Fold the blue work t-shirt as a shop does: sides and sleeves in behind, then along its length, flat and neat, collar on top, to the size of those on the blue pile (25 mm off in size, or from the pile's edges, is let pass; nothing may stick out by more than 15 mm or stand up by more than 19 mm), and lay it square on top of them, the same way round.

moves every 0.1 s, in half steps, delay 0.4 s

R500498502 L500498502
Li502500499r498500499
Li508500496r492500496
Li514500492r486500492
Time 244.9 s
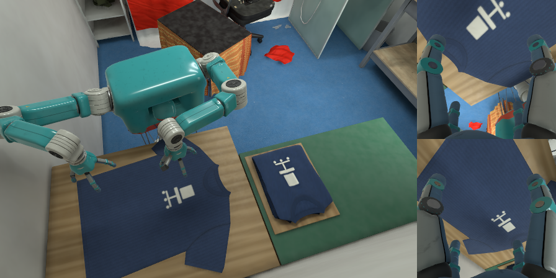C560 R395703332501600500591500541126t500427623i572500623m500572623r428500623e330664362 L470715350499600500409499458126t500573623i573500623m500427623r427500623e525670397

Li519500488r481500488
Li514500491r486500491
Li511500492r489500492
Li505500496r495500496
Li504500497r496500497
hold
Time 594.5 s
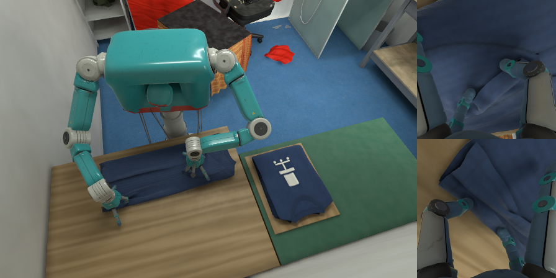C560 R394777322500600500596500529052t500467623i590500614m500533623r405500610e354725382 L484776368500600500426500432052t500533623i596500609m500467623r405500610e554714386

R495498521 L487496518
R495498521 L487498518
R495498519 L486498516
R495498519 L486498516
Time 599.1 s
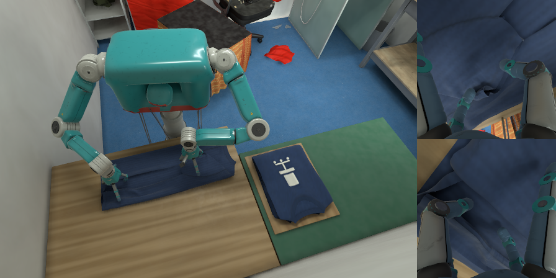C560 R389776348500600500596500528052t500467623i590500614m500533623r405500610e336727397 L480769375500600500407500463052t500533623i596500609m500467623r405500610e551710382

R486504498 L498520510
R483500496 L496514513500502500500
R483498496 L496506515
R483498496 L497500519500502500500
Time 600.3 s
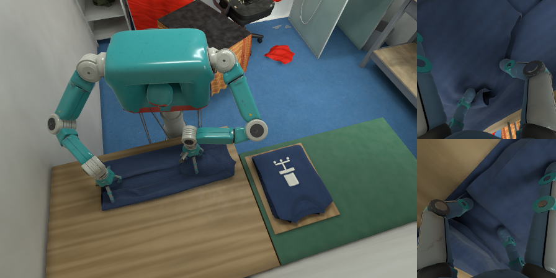C560 R380778347500600500596500528052t500467623i590500614m500533623r405500610e332725400 L480776383500600500404500472052t500533623i596500609m500467623r405500610e551714385

R481498495 L492496527
R483498494 L494498525
R483498494 L495498523
R485496496 L495498521
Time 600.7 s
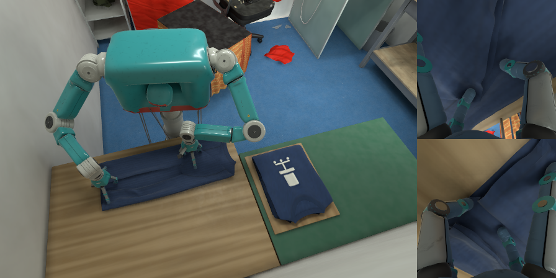C560 R375778346500600500596500528052t500467623i590500614m500533623r405500610e329724401 L478776389500600500404500472052t500533623i596500609m500467623r405500610e550717386

R487494496 L496496517
R489488496 L498490512
R491478495 L500482510
R493472495 L501476508
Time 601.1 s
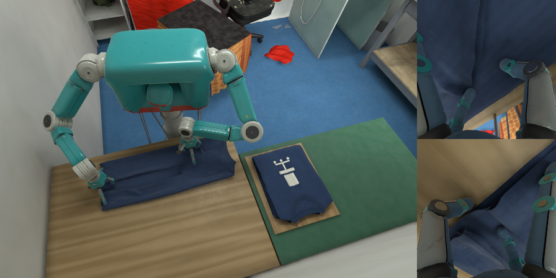C560 R372778344500600500596500528052t500467623i590500614m500533623r405500610e328723402 L476776394501600500404501472052t500533623i596500609m500467623r405500610e548719387

R495470497 L501476506
R496476499 L501482504
R498486498 L501488504
R500492500
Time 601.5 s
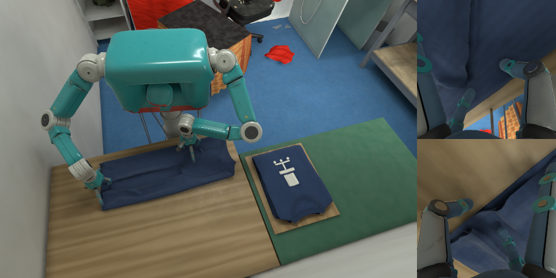C560 R369775343500600500596500528052t500467623i590500614m500533623r405500610e326721402 L476774397500600500404500472052t500533623i596500609m500467623r405500610e547719387

hold
hold
hold
R502496502t500498500m500502500 L500496498t500502500m500498500
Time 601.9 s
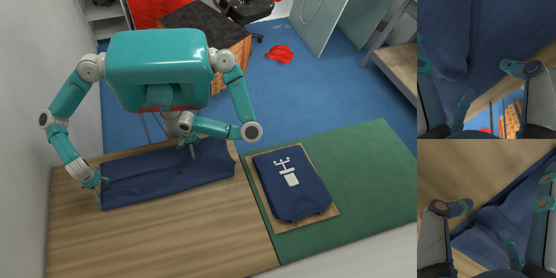C560 R369771343500600500596500528052t500467623i590500614m500533623r405500610e325719401 L476771398500600500404500472052t500533623i596500609m500467623r405500610e547718386

R507494503 L501494496
R513488504 L503490491
R517482506 L502484488
R525478506 L503480481
R529474508 L507476477
R538468510 L508474471
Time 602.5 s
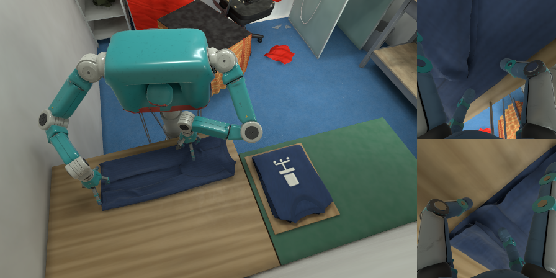C560 R369771343500600500596500528054t500466623i590500614m500534623r405500610e326719400 L476770397500600500404500472054t500534623i596500609m500466623r405500610e547718386

R544466512e513492476 L507470463
R550466513e509478466 L506468457500498500500
R555468516e508472460 L507468450
R559474517e516480461 L508472444
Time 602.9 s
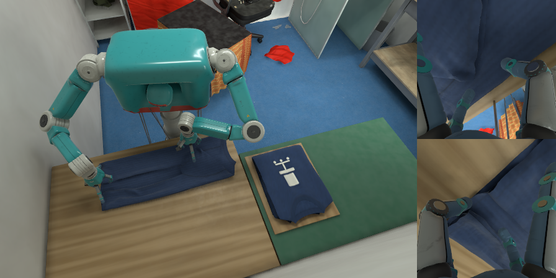C560 R374767344500600500596500528056t500465623i590500614m500535623r405500610e327719398 L477767393500600500404500472056t500535623i596500609m500465623r405500610e548715384

R559480517e523482462 L508474442
R562482519e529492465 L507476436
R563482519e533492465 L506476430
R564482521e535490462 L503476427
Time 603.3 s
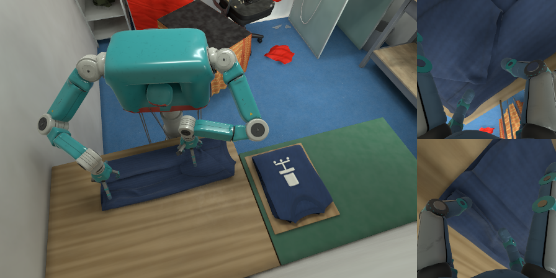C560 R386760347500600500596500528056t500465623i590500614m500535623r405500610e329716392 L479760383500600500404500471056t500535623i596500609m500465623r405500610e551708381

R563482519e541496465 L503478425
R564484521 L503482423
R564484521e548498469 L501482423
R564486521e547486465 L499484427498500500500
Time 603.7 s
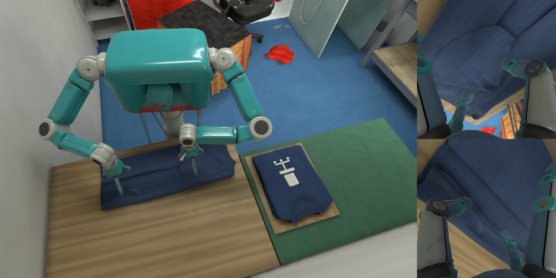C560 R399756351500600500596500528056t500465623i590500614m500535623r405500610e336713383 L480755369500600501404500471056t500535623i596500609m500465623r405500610e552702378

R566486520 L498486434
R568486520 L497488442
R568488522 L495492450
R566488522 L495494454
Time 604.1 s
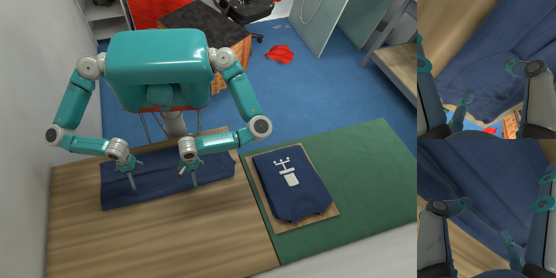C560 R414753355500600500596500528056t500465623i590500614m500535623r405500610e346712376 L481751352500600501404500471056t500535623i596500609m500465623r405500610e549697375

R568488522 L494494458
R568490524 L494492460
R570492524 L494494462
R570492524498500500500 L495494464
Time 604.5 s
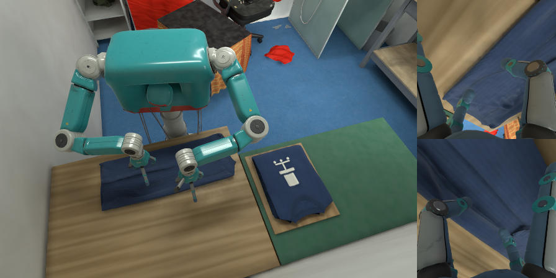C560 R429750359500600501596500528056t500465623i590500614m500535623r405500610e359712370 L480749338500600501404500472056t500535623i596500609m500465623r405500610e544694372

R568492524 L493496469
R564492523 L492496475
R558494522 L493494481498502498500
R549496519 L494496485
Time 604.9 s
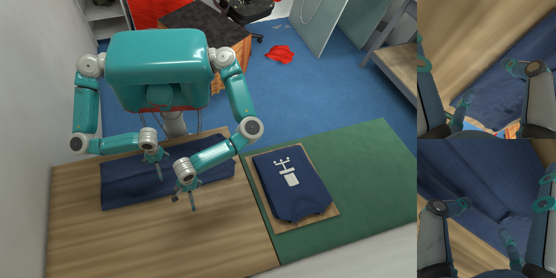C560 R444749364500600501596500528056t500465623i590500614m500535623r405500610e374713368 L479749329500600501404500472056t500535623i596500609m500465623r405500610e539692370

R541498516 L494498489
R534496513 L495496493
R532494513500498498500r498500499 L491494493
R526494514r498500498
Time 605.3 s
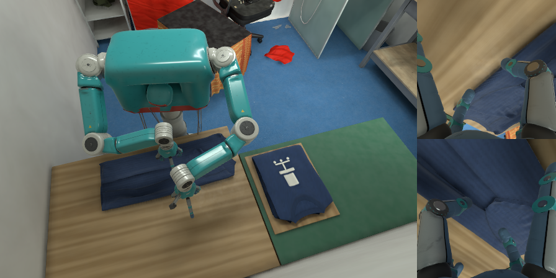C560 R458748369500600501596500528056t500465623i590500614m500535623r405500610e388712368 L478748323500600500404500472056t500535623i596500609m500465623r405500610e534691368

R522496515r498500498 L484494498r498500498
Rr498500498
hold
hold
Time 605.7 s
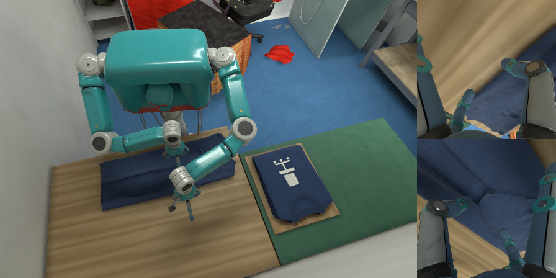C560 R464748371499600500597501523056t500465623i590500614m500535623r405500610e395712369 L479749321501600501403501476056t500535623i596500609m500465623r404500609e533690368

hold
B496500503
B484500510
B469499521
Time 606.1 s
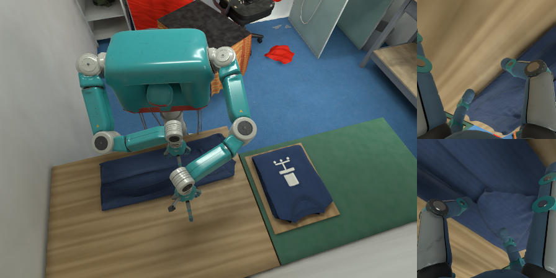C560 R466748371499600501598501521056t500465623i590500614m500535623r404500608e396712369 L479749321501600500402501478056t500535623i596500609m500465623r404500609e533690368

R513490520 L485488510 B457499529
Lr499500499 B454500531
Lr499500499 B459501532
B470502528
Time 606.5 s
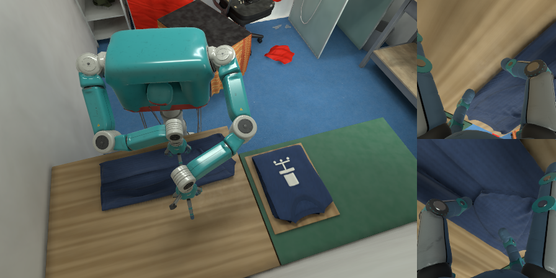C560 R466749375499600501598501522056t500465623i590500614m500535623r403500608e396712372 L480749325501600501403501477056t500535623i596500609m500465623r404500609e533690372

B485502521
L485496494
Rr500500501 L485496492
R509494509 Lr500500498
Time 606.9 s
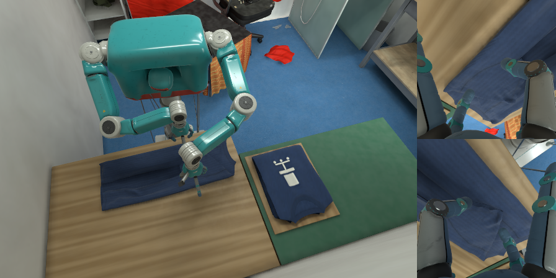C560 R469748397499600500596501528056t500465623i590500614m500535623r403500608e399712387 L486748347501600500404501471056t500535623i596500609m500465623r403500608e536690396

Lr500500498
Rr499500499 Lr500500498
Rr499500499 Lr499500498
Lr498500496
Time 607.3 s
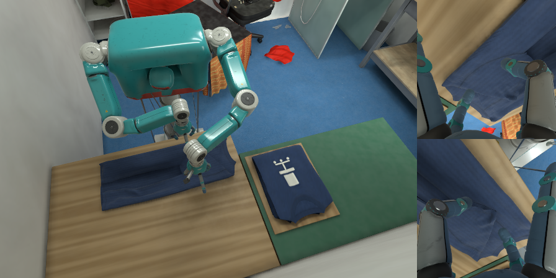C560 R471748398499600501595501531056t500465623i590500614m500535623r403500608e402712389 L489749349501600501405501468056t500535623i596500609m500465623r403500608e538690403

Lr497500496
Lr496500495
R500498502500500500500 L500498502500500500500r496500494 B500500500
R500506502e505536519 L500506502r495500494e502502498
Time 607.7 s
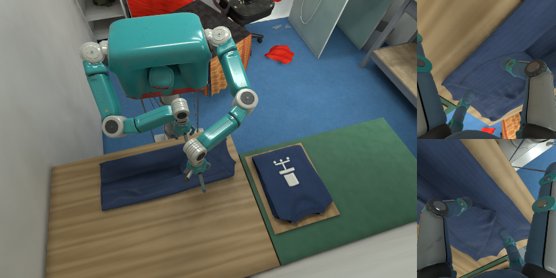C560 R471748398499600501595501532056t500465623i590500614m500535623r404500608e402712389 L489749350501600501405501468056t500535623i596500609m500465623r404500608e537690403

R498522500r500500499e504546516 L502524502r497500496e499510496
R498538502e501546506 L498538502r499500499e499522494
R498548500r499500499e498546500 L500546502e501530496
R500546500r497500497e498546500 L500544502r499500500e501532496
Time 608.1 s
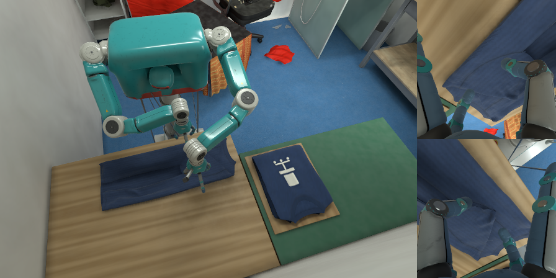C560 R471748398499600501596500529056t500465623i590500614m500535623r404500608e402713390 L489749350501600500404501471056t500535623i596500609m500465623r403500608e538690403

R500538500r497500497e500544500 L502540502e503530495
R498528502e502540498 L500528502r501500500e503524495
R498512502r498500499e504526497 L500512502e503512495
Rr497500497
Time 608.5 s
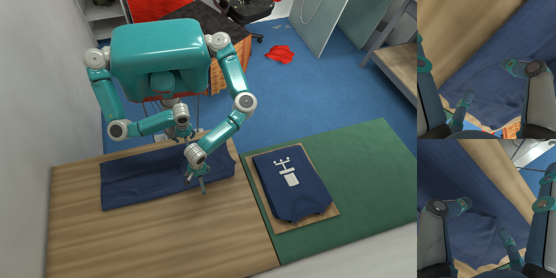C560 R471758399499600501595501531056t500465623i590500614m500535623r406500610e402724392 L489758350501600500405501468056t500535623i596500609m500465623r403500608e538694402

Rr498500498 Lr500500501
R500498502 Lr499500500
hold
hold
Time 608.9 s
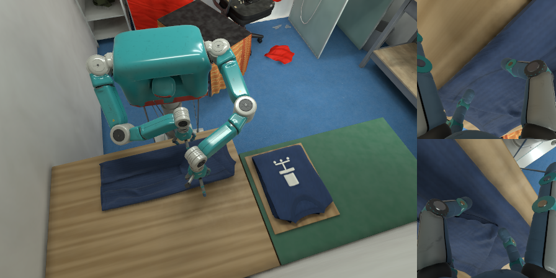C560 R471763399499600501595501532056t500465623i590500614m500535623r405500610e403732391 L489764350501600500405501468056t500535623i596500609m500465623r404500608e539699401

R500500502 Lr499500499
R498500502500498500500r499500499 L498498500500498500500
R499504504500496500500 L497502496500496500500
R499506506500494500500 L497506494500494500500
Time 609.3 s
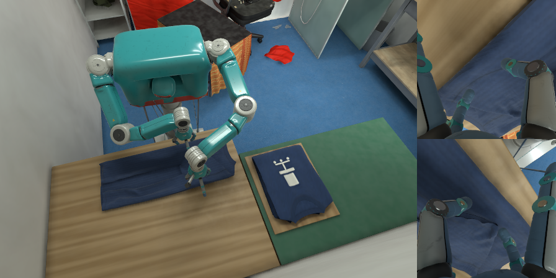C560 R471763399499600501595501532056t500465623i590500614m500535623r404500609e403732391 L489764350501600500405501468056t500535623i596500609m500465623r404500609e539699401

R499510504500492498500 L497510496500492500500
R499512504500490498500 L497510496500492502500
R501512504500490500500 L495512497498492502500
R503514504498492500500 L494514499498492500500
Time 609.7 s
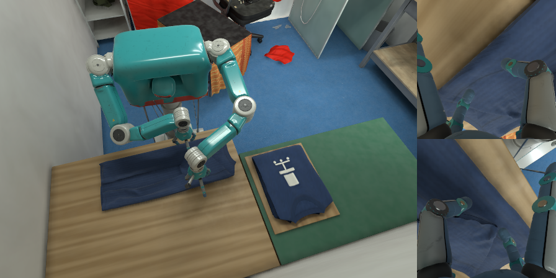C560 R471764399499600501594501533056t500465623i590500614m500535623r404500608e402732392 L489764349501600500406501466056t500535623i596500609m500465623r405500609e538699401

R500516502498494498500 L494516501500494500500
R500518502 L492516503
R502518502500498500500 L492516503500498500500
R502518502 L495516505
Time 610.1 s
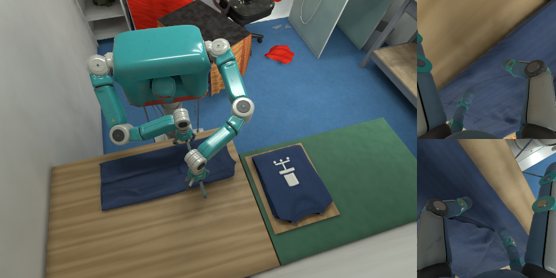C560 R471767400500600500592500540056t500465623i590500614m500535623r403500608e401733392 L488767348500600500408500460056t500535623i596500609m500465623r405500609e536701401

R500514502500498500500 L495512505
R500508502 L497508505500498500500
R500504500
hold
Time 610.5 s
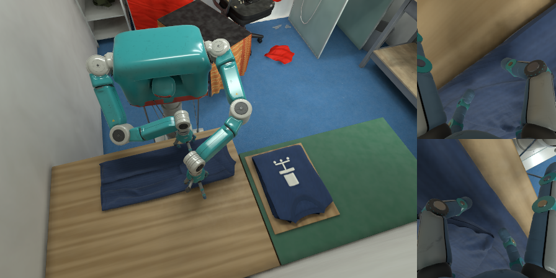C560 R471772400500600500591500542056t500465623i590500614m500535623r403500608e401734392 L487772348500600501409500458056t500535623i596500609m500465623r405500609e535704401

R500498502
hold
hold
hold
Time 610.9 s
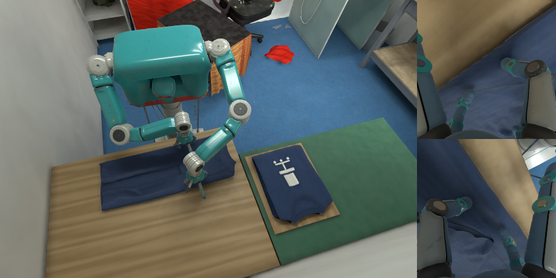C560 R471774400500600500590500543056t500465623i590500614m500535623r403500608e401734393 L486774349500600501410500457056t500535623i596500609m500465623r405500609e534705401

R500500502 L498502502
R500510502 L498510502
R498518502 L500518502
R498522500 L500522500
R500518500 L498520500
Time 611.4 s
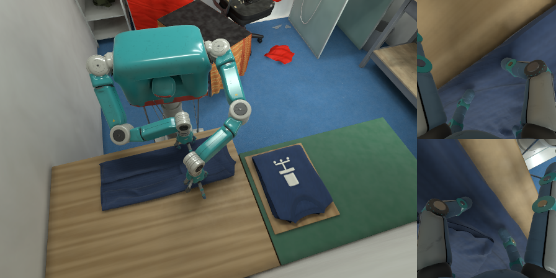C560 R471774400500600500590500543056t500465623i590500614m500535623r403500608e401735393 L486774349500600501410500457056t500535623i596500609m500465623r405500609e534705401

R500512502 L498512502
L500506502
R498504500
L500504502500500500500m500501501
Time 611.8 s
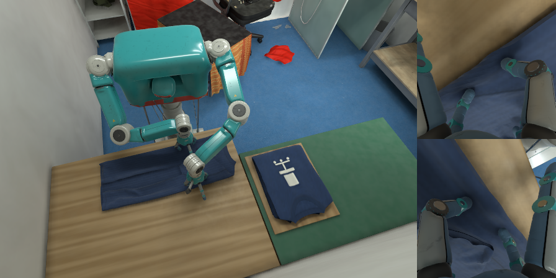C560 R471778400500600500590500543055t500465623i590500614m500534623r403500608e400736394 L486778349500600501410500457056t500535623i596500609m500465623r405500609e533707401

Rt500501500 Lt500499500m500503500r499500499
Rt500501501 Lt500494499i498500502m500509499r501500501
R498502500m500502502 Lt500490498i495500504m500515497r504500503
Lt500492498m500511497r506500505
Rt500501500m500502502 L500502502t500495499i495500504m500506499r506500504
Lt500498501i495500504m500501501r505500504
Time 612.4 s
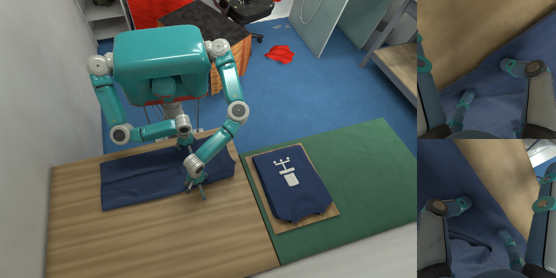C560 R472778400501600500590500543055t500465623i590500614m500533622r403500608e400736394 L486779349500600500410500457054t500534623i596500609m500466623r405500610e532708401

Rm500503501 Lt500499501i495500504m500498502
Lt500500501r503500502
Lt500500501i500500499r498500498
Li503500498m500498501r496500497
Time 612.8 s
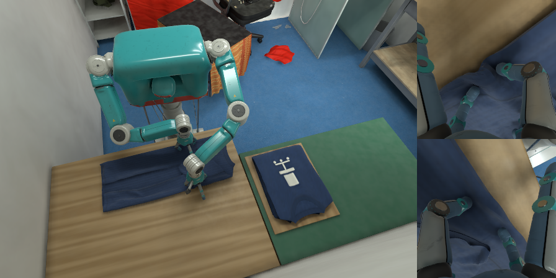C560 R471778400501600500590500543054t500466624i590500614m500534623r403500608e400736394 L486779349500600500410500457036t500526621i590500614m500476621r411500615e532708401

Rt500502500i506500495m500501501 Li503500498r497500498
Rt500506499m500495500 Lt500491497m500511496r499500499
Rt500506500 L502504502t500480490i501500499m500526486r500500499
Rt500506500i503500497m500495500 Lt500470482i499500501m500538473r502500501
